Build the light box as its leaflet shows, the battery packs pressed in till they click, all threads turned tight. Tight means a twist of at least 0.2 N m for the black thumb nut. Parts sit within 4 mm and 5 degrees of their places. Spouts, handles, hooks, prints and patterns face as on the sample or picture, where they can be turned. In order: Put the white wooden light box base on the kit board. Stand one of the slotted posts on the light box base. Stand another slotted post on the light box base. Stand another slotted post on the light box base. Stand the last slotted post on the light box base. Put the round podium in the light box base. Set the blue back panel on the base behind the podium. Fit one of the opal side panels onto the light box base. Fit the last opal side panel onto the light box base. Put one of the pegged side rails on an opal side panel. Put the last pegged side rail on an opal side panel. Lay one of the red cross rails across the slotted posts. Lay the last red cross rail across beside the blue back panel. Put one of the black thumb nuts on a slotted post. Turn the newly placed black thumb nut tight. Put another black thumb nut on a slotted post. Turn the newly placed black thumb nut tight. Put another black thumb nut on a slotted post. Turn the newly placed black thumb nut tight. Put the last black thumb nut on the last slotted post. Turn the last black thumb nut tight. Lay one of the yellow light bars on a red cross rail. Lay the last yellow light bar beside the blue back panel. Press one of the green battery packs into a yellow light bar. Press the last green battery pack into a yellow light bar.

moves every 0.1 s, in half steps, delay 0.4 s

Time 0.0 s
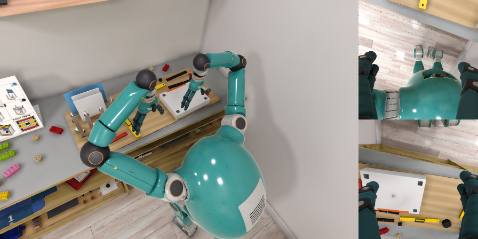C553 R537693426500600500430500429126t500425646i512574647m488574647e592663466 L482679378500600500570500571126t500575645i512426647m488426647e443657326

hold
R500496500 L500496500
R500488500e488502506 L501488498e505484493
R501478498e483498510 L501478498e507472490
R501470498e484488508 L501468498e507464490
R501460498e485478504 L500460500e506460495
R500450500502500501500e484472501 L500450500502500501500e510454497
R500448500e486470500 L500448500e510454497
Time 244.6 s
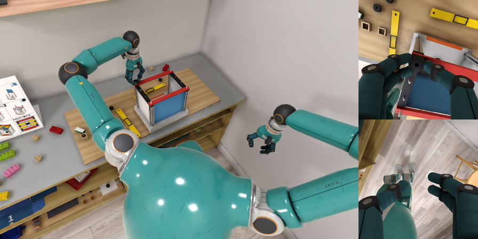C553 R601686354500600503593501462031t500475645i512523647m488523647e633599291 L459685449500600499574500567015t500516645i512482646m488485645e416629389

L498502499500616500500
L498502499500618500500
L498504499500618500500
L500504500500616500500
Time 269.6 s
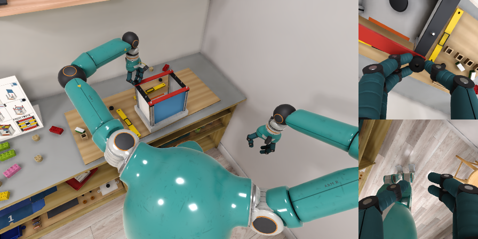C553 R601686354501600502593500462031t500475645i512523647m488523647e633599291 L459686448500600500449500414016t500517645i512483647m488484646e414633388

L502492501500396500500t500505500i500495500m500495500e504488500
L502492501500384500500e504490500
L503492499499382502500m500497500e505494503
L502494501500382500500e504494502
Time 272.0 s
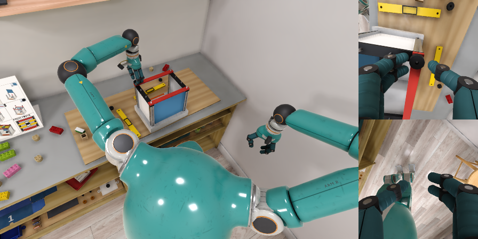C553 R601686354500600502593500462031t500475645i512523647m488523647e633599291 L459683449500600500435500576031t500524646i512477647m488477647e416627388

L501506498499388502500
L503504499500430500500
L500502500500474500500
hold
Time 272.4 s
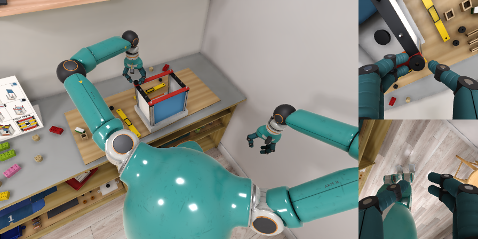C553 R601686354501600502593500462031t500475645i512523647m488523647e633599291 L459685448500600500401500488031t500524646i512477647m488477647e416626387

hold
hold
hold
hold
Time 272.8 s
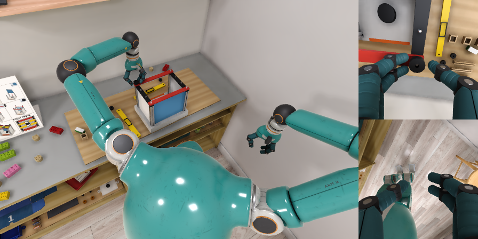C553 R601686354501600502593500462031t500475645i512523647m488523647e633599291 L459686448500600499421500439031t500524646i512477647m488477647e416626387

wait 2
L502502501500502500500t500495500i500506500m500505500
L502502501500506500500
L499502502500510500500t500495500i500506500m500505500
L499500502500520500500t500499500i500501500m500501500e501496498
L500500500500556500500t500494498i500505498m500504499
L500500500500596500500t500489495i500510496m500508497
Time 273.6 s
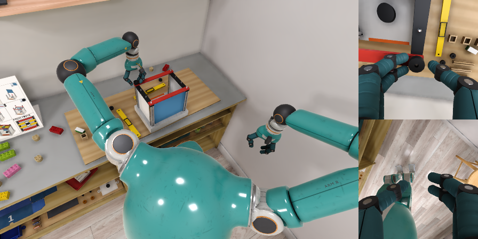C553 R601686354501600502593500462031t500475645i512523647m488523647e633599291 L459686448500600499420499439029t500524646i512477647m488477647e416626387

L499502502500614500500t500489496
L499500502500618500500t500489496i500509497m500509497
L501498503500618500500i500509497m500509497e499498497
L501500503501618498500t500489496
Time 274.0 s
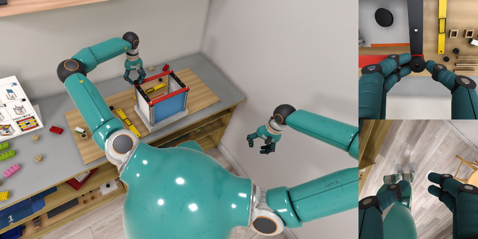C553 R601686354501600503593500462031t500475645i512523647m488523647e633599291 L459686449500600499409500458021t500519645i512481647m488482647e417626387

L502500501501618498500t500488496i500510497m500510497
L502498501502618501500
L502498501502620501500
L502500501500620500500t500488495
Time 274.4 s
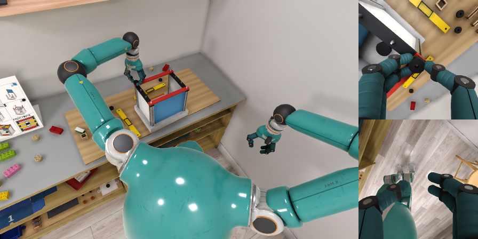C553 R601686354501600502593500462031t500475645i512523647m488523647e633599291 L459686449499600500408500540016t500517644i512484646m488483646e416627388

L500500500500618500500m500511496e500500500
L503500499500618500500t500486494i500511496
L503500499500618500500m500512496
L501500498500618500500i500512496
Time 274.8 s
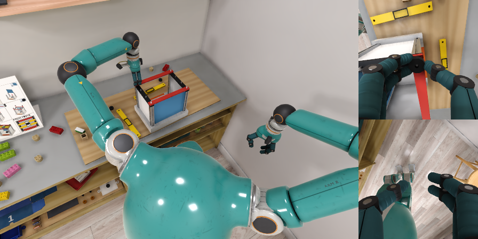C553 R601686354501600502593500462031t500475645i512523647m488523647e633599291 L459686449500600501472499596016t500517645i512484646m488484646e416628388

L501500498500618500500
L501498498500618500500t500485493m500512495
L501498498500618500500e499496497
L499500497502620501500
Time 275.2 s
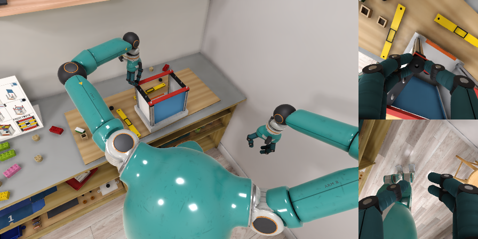C553 R601686354500600503593500462031t500475645i512523647m488523647e633599291 L459686449500600500555499584016t500517645i512484646m488484646e416629388

L499498497502620501500i500512495m500513495
L498498499500614500500t500484493i500513495
L498500499500596500500
L498498499500578500500
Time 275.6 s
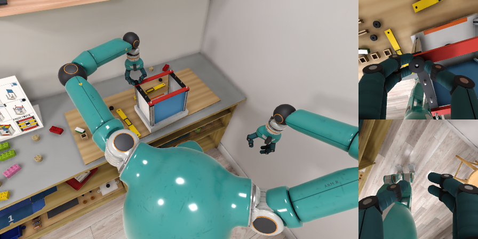C553 R601686354501600502593500462031t500475645i512523647m488523647e633599291 L460686449500600500599500512015t500517645i512484646m488484646e416630388

L498498499500570500500
L498498499500568500500
L498498499500568500500
L498498499500564500500
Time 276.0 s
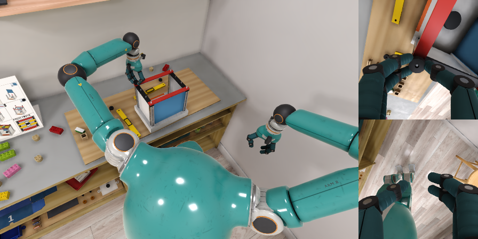C553 R601686354501600502593500462031t500475645i512523647m488523647e633599291 L459686448500600501578500437015t500517645i512484646m488484646e415631388

L500498500500548500500e501494498
L500498500500532500500
L500500500500498500500
hold
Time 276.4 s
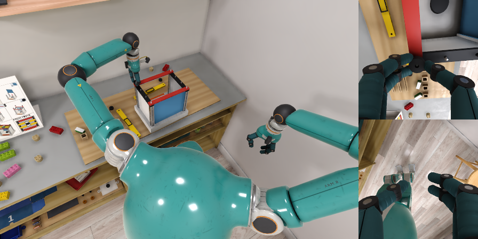C553 R601686354501600502593500462031t500475645i512523647m488523647e633599291 L459686448500600500543500410015t500517645i512484646m488484646e414632388

hold
hold
hold
L500498500500506500500
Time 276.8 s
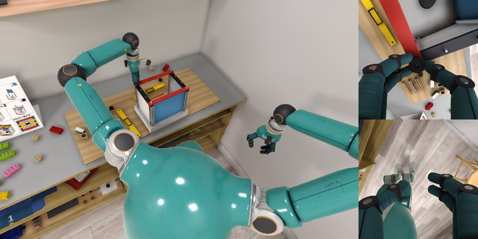C553 R601686354501600503593500462031t500475645i512523647m488523647e633599291 L459686448500600500517500401015t500517645i512484646m488484646e415631388

L498498499500512500500t500476487i500519491m500520491
L498498499500524500500t500472484i500523490m500523489
L498498499500534500500t500471483i500524489m500524488
L498498499500538500500t500471484
L498498499500538500500
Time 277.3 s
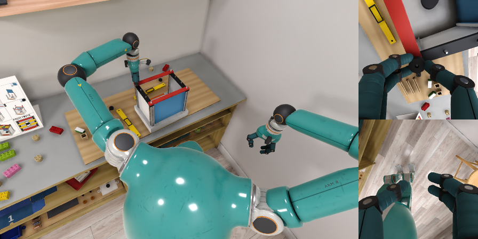C553 R601686354500600502593500462031t500475645i512523647m488523647e633599291 L459686448500600500518500402015t500517645i512484646m488484646e415631388

L500498500500530500500
L500498500500520500500
L500498500500514500500
L500498500500514500500
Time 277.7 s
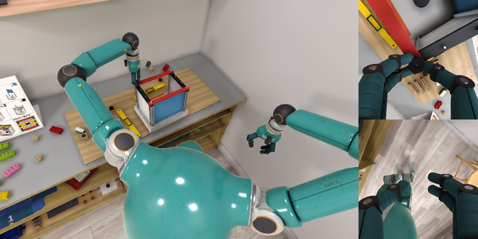C553 R601686354501600502592500462031t500475645i512523647m488523647e633599291 L459686448500600500497500400014t500516644i512484646m488485646e414632388

L500498500500514500500
L500498500500514500500
L498498499500514500500
L498498499500514500500
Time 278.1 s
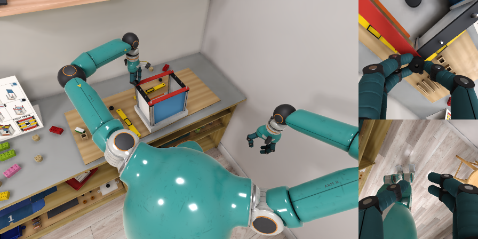C553 R601686354501600503593500462031t500475645i512523647m488523647e633599291 L459686448500600500481500402014t500516644i512484646m488485646e414632388

L500498500500514500500
L500498500500514500500
L500498500500514500500
L500500500500496500500
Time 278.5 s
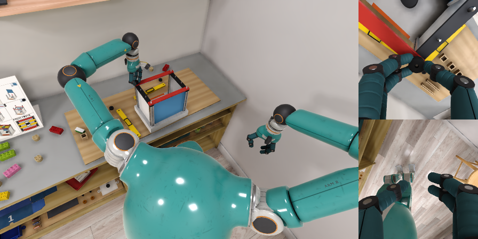C553 R601686354501600502593500462031t500475645i512523647m488523647e633599291 L459686448500600500472501404014t500516644i512484646m488485646e414632388

hold
hold
hold
hold
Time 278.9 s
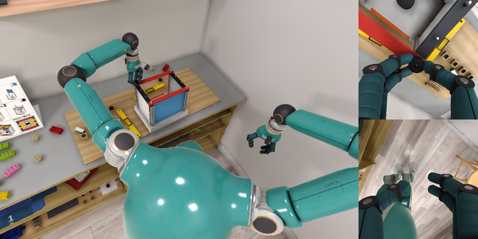C553 R601686354501600502593500462031t500475645i512523647m488523647e633599291 L459686448501600500463501407014t500516644i512484646m488485646e414633388

L498498499500516500500
L498496499500528500500
L500498500500522500500
L500498500
hold
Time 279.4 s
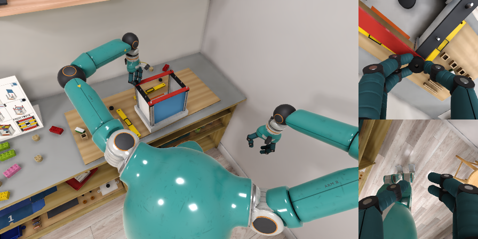C553 R601686354500600502593500462031t500475645i512523647m488523647e633599291 L459687448501600501467501405014t500516644i512484646m488485646e414633388

hold
hold
hold
L499496497
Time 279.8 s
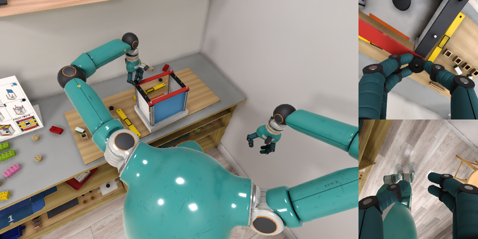C553 R601686354501600502593500462031t500475645i512523647m488523647e633599291 L459686448501600501456501410014t500516644i512484646m488485645e414633388

hold
hold
L500494500t500478489i500519492m500519492
Lt500492497i500507498m500507498
Lt500501500i500499500m500499500
Lt500502500i500498500m500498500
Lt500503500i500497500m500497500
Lt500503499i500497499m500496499
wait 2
